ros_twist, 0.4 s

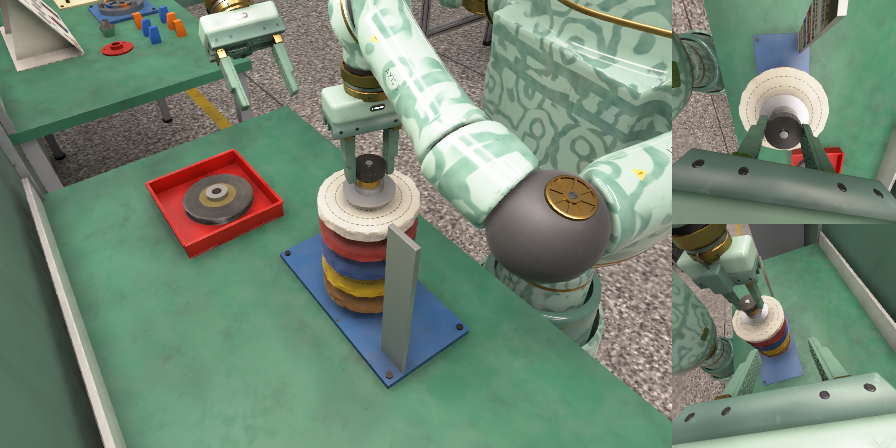R 508 -165 339, -10 73 -68, 99 13 0, 66. L 416 -17 277, 0 0 -100, 100 -7 0, 45. Base. Camera 642 450 675, -25 -67 -70, -92 38 -4

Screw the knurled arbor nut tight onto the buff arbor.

right_twist: {linear: {x: 0.000, y: 0.000, z: 0.000}, angular: {x: 0.00, y: 0.00, z: 0.00}}
right_gripper: {position: 0.066}
left_twist: {linear: {x: 0.000, y: -0.001, z: -0.004}, angular: {x: 0.00, y: -0.02, z: 0.27}}
left_gripper: {position: 0.035}
cmd_vel: {linear: {x: 0.000, y: 0.000}, angular: {z: 0.000}}
